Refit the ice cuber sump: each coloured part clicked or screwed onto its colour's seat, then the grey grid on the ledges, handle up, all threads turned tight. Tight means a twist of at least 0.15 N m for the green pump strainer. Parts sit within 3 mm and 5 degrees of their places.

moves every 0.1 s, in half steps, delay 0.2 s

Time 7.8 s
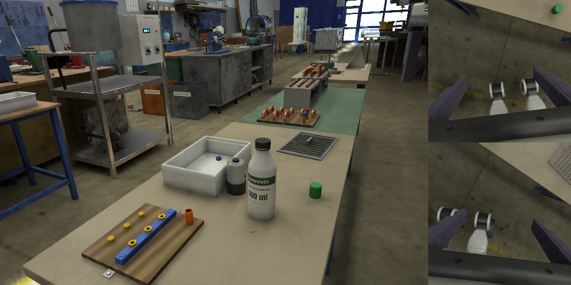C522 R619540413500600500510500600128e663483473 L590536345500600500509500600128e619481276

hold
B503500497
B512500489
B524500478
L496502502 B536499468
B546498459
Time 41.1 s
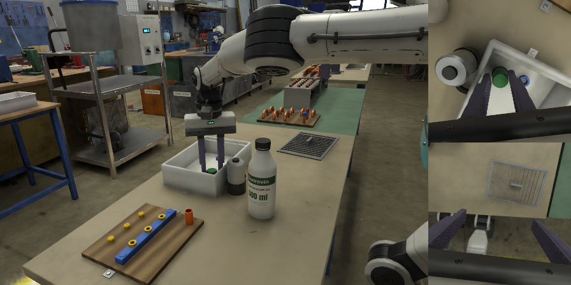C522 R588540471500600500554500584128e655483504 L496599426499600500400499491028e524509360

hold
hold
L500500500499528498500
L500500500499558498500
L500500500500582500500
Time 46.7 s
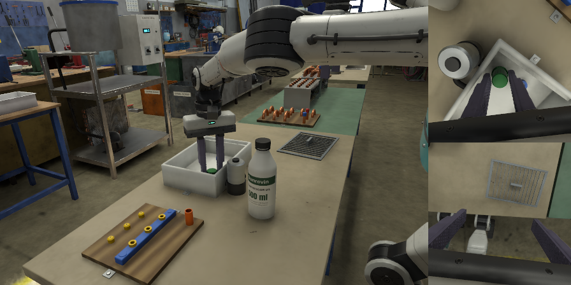C522 R588540471500600500554500584128e655484504 L496599426500600500405500467034e524509360

hold
L500500500500500500466
L500500500
hold
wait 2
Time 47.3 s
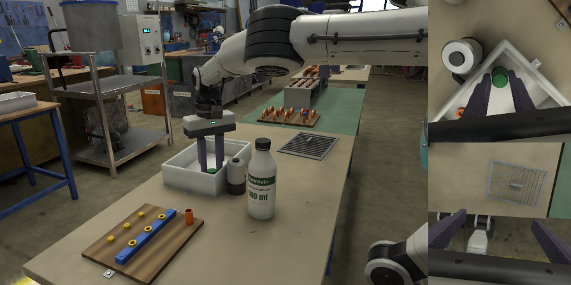C522 R588540471500600500554500584128e655484504 L496599426500600500408500461034e524509360

hold
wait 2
L500500500500530500500
L500500500500562500500
L500500500500586500500
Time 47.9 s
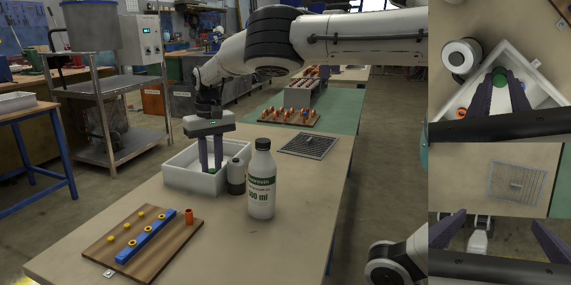C522 R588540471500600500554500584128e655484504 L496599426500600500407500464027e524509360

L500500500500600500500
L500500500500608500500
L500500500500608500500
L502500499500608500500
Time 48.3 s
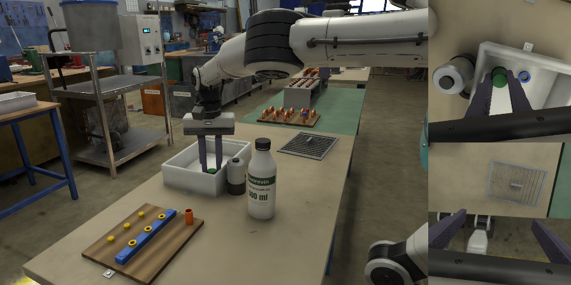C522 R588540471500600500554500584128e655484504 L496599426500600500402500520027e524510359

L502500499500608500500
L503500501500610500500
L503500501500610500500e501498497
L502500499500608500500
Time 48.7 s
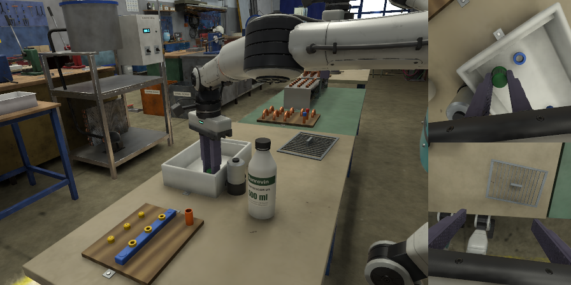C522 R588540471500600500554500584128e655484504 L496599426500600500457500590027e523512359

L502500499500608500500
L502500499500610500500
L502500499500608500500
L504500498500604500500
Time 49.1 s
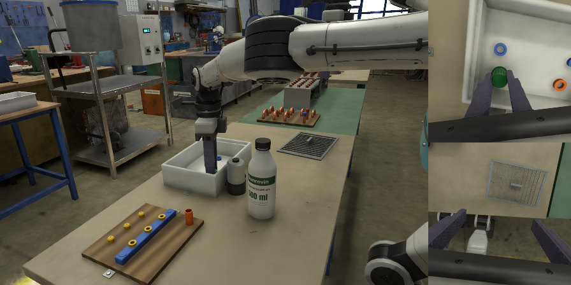C522 R588540471500600500554500584128e655484504 L496599426500600500527500596027e523512359

L502500499501586502500
L502500499501556502500
L500500500500528500500
hold
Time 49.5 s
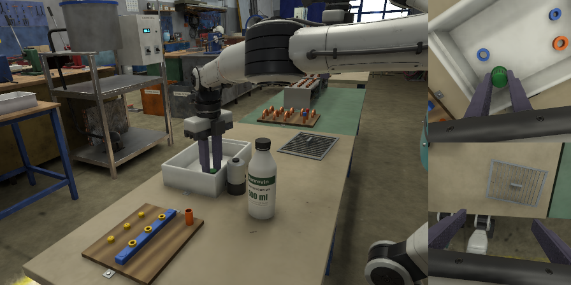C522 R588540471500600500554500584128e655484504 L496599426500600500581500558028e523513358

hold
L502500499500510500510
L502500499500510500509
hold
hold
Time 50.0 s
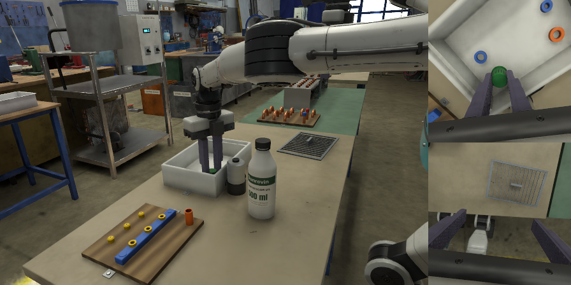C522 R588540471500600500554500584128e655484504 L496599426500600500584500555027e523513358

L500498500
L498484501
L498468501
L499450498
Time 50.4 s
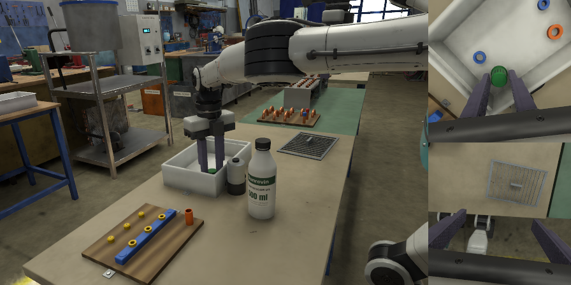C522 R588540471500600500554500584128e655484504 L496599426500600500586500552036e523513358

L496440493500498500500
L485438476500490500500
L474446460500482500500
L463458443500474500500e487472450
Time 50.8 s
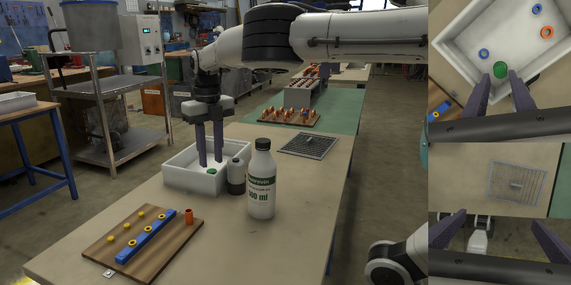C522 R588540471500600500554500584128e655484504 L495586424500600500584500554036e522506355

L455466429499468498500e489472445
L452472424499468498500
L453472425500468500500
L452472428500468500500
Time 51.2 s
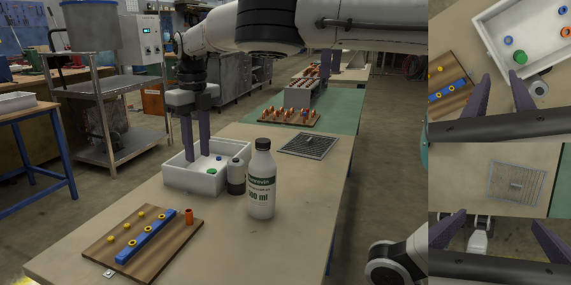C522 R588540471500600500554500584128e655483504 L486578410500600500570500571036e519501343

L453474430500470500500
L464478445500476500500
L475484461500482500500
L488492482
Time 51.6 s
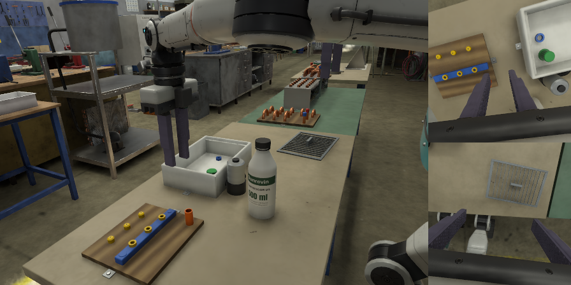C522 R588540471500600500554500584128e655483504 L477572396500600501555499584036e518499334

L497498495
hold
hold
hold
B509500503
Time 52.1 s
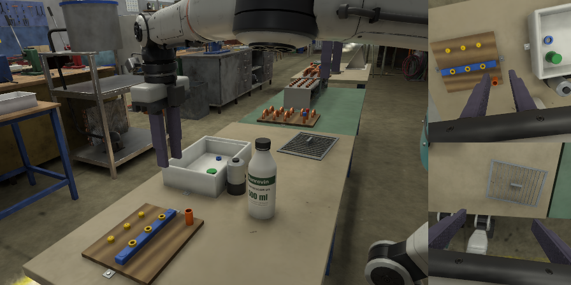C522 R588540471500600500554500584128e655483504 L475571393500600501550499587036e518498331

B524500509
B539500514
B547501516
B546501515
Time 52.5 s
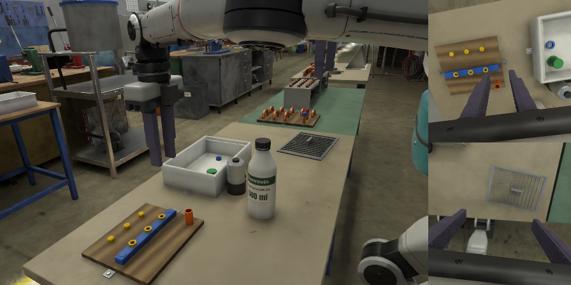C522 R578540475500600500552500585128e644483509 L467571394500600501548500588036e511498333

B536500512
B520500507
hold
hold
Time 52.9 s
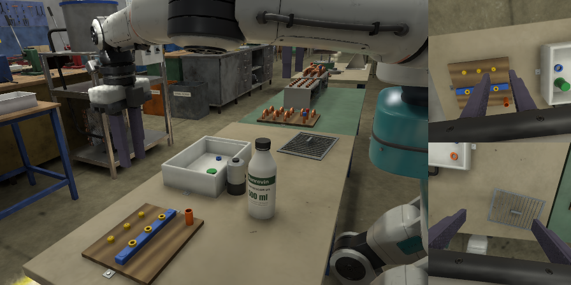C522 R561540481501600500549500587128e626483518 L452571396500600501545499590036e499498337

hold
hold
hold
hold
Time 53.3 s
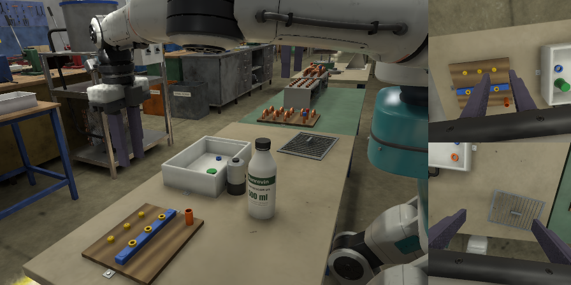C522 R562540481500600500549500587128e626483517 L453571396500600501545499589036e500498337

L501508497500484500494
L502516495500468500500
L502524492499454498500
L502528492499442498500
L504532491500438500500
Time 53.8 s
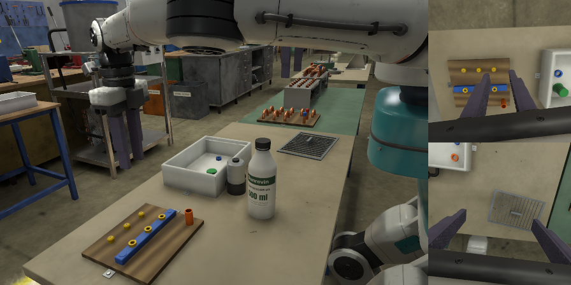C522 R561540481500600500549500587128e626483517 L453573395500600501530500596030e500499336

L503532489500438500500
L504530491500438500500
L502530492500436500500
L504530491500436500500
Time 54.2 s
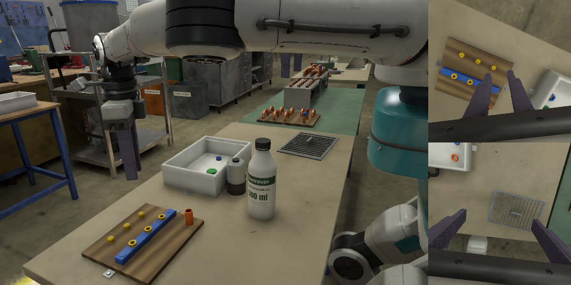C522 R561540481500600500549500587128e626483517 L453579393500600500489500599030e499501334

L504530491500438500500
L504530491500438500500e500504496
L502532492500438500500e502504495
L502528492500444500500e499506498
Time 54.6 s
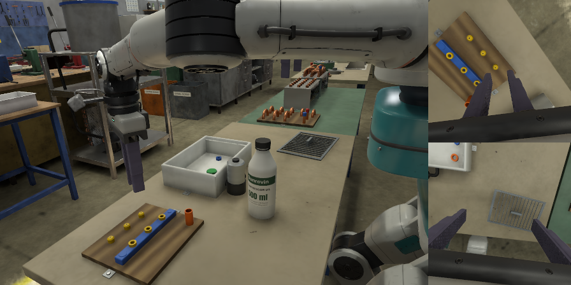C522 R561540481500600500549500587128e626483517 L454586391500600500444500583030e499504333

L502528492500454500500
L502530495500470500500
L502532499500484500500
L500520500
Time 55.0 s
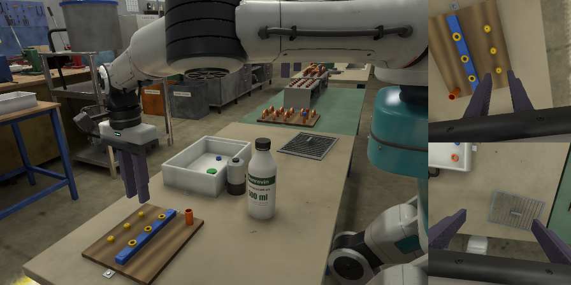C522 R561540481500600500549500587128e626483517 L455592389500600500415500553030e499505332

L500506500501498502500
hold
hold
L500510500
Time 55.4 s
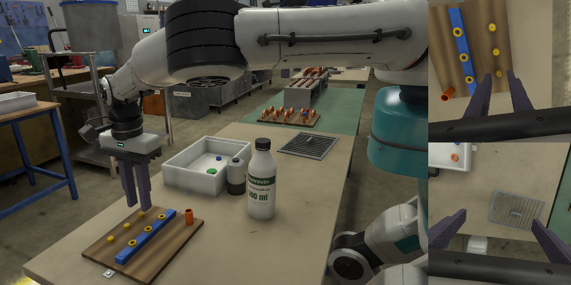C522 R561540481500600500549500587128e626483517 L455597389500600500412500547030e499507333

L499520498
L499526498
L500524500500500500470
L501516502
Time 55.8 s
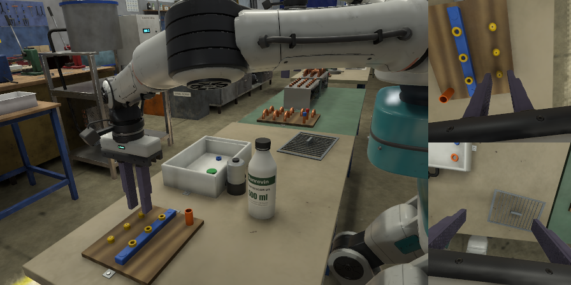C522 R561540481500600500549500587128e626483517 L455599389500600500411500547030e499509333

L500508500
L500504500
hold
hold
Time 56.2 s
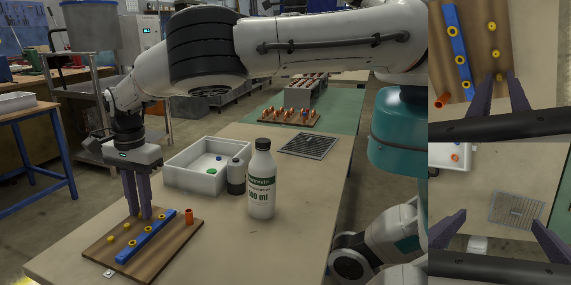C522 R561540481500600500549500587128e626483517 L455603389500600500411500546013e499510333

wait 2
L500492500
L504482498
L521468489
L542460477
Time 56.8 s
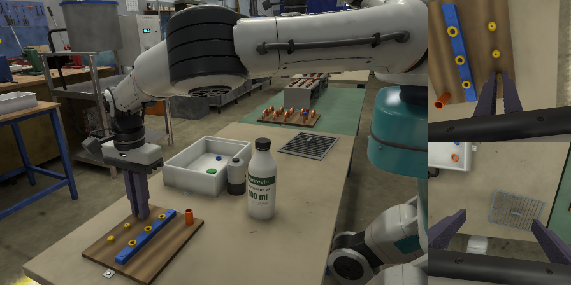C522 R561540481500600500549500587128e626483517 L455601389500600500412500547011e499509333

L555460471
L553466472
L537488480
L521508489
